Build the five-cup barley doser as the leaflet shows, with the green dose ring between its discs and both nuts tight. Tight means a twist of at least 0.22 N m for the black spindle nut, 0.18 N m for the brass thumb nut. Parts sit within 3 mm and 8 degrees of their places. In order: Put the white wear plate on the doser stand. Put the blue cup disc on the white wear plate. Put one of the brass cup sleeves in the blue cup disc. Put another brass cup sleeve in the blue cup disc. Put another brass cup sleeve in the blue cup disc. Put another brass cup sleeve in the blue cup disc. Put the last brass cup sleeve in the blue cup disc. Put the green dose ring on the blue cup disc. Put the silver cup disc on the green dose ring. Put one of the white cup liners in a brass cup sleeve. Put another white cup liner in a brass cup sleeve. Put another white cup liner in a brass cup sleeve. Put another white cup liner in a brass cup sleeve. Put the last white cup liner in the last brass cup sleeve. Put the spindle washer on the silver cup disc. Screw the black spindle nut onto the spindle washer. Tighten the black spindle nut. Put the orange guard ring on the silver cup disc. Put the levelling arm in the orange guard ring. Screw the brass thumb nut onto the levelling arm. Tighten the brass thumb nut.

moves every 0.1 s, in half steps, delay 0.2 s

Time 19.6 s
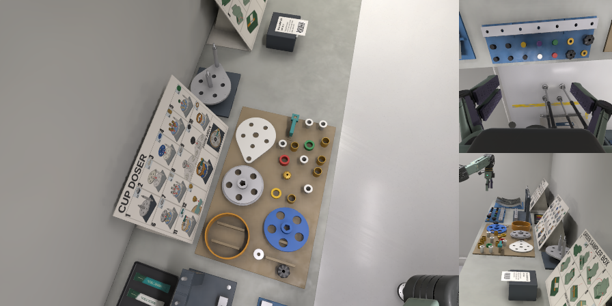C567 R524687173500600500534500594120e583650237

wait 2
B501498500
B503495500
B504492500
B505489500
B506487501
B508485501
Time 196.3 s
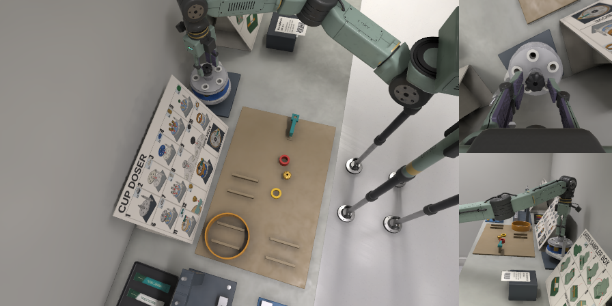C567 R469696408501600500446500416045e554660428

R500500500500432500500
R500502500500474500500
Re504492501
R500500500
hold
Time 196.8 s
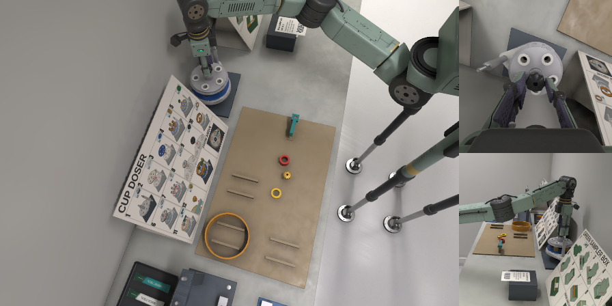C567 R469697408500600500507500400036e553661428

hold
hold
R500500500500550500500
R500500500500600500500
R500500500500618500500e504494501
R500500500500618500500
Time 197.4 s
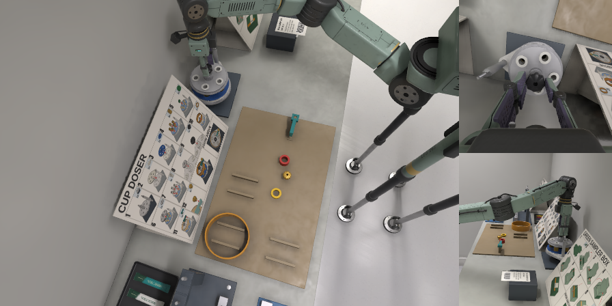C567 R469697408500600500471500404036e553661428

R500500500500622500500e503490499
R500500500500620500500
R500500500500622500500e504492501
R500500500500620500500
R500500500500620500500e504490501
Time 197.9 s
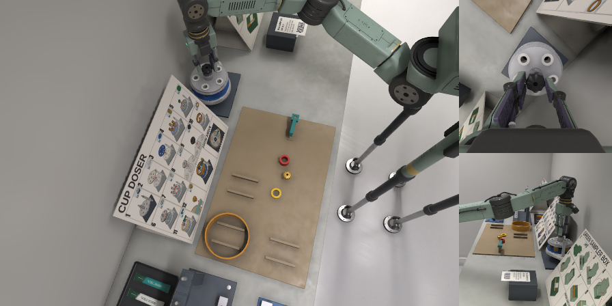C567 R469697409500600500404500472036e554659428

R500500500500622500500
R500500500500622500500e503490499
R500500500500620500500
R500500500500618500500e503490499
R500500500500622500500
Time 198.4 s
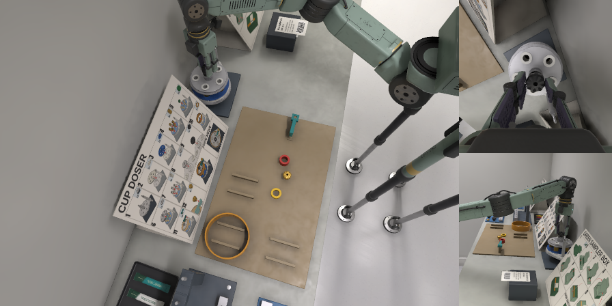C567 R469697409500600499441500581036e555657429

R500500500500620500500e504486498
R500500500500618500500
R500500500500618500500e504486498
R500500500500622500500
R500500500500618500500e503484495
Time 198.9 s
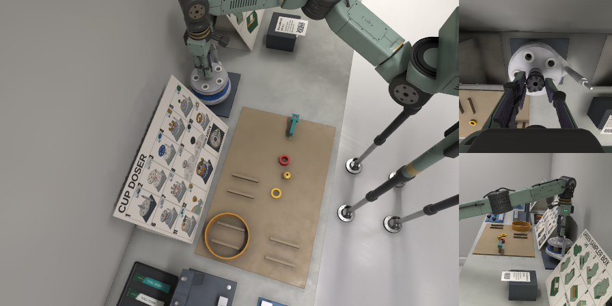C567 R469697408500600500548501588036e556653428

R500500500500620500500
R500500500500620500500e503484495
R500500500500620500500
R500500500500620500500e503484492
R500500500500620500500
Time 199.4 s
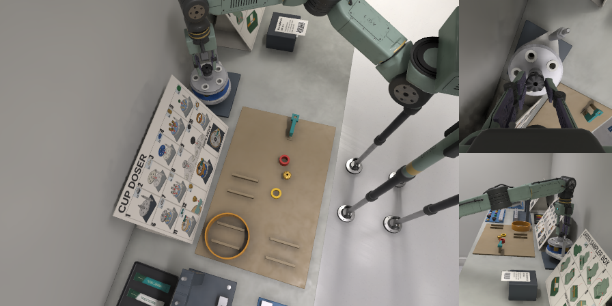C567 R469697408499600500600501496036e557650427

R500500500500622500500e503484492
R500500500500612500500
R500500500500570500500
R500500500500526500500
hold
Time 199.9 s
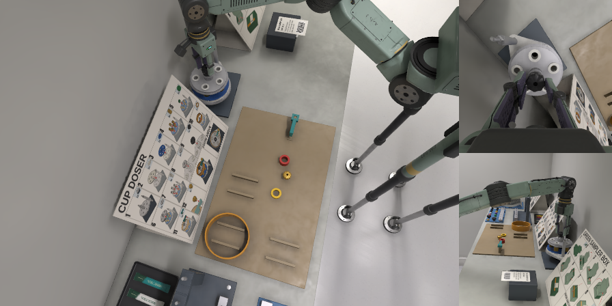C567 R469697408500600500556500417036e558647426

hold
R500500500500500500510
R500500500500500500509
hold
hold
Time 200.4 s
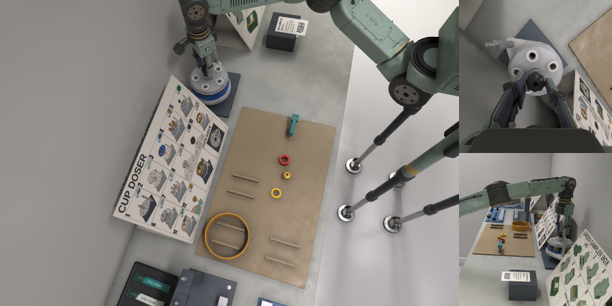C567 R469697408500600500551500414043e558646425

R500500500500490500500
R500500500500450500500e499502502
R500500500500406500500
R500500500500386500500e497514505
R500502500500380500500
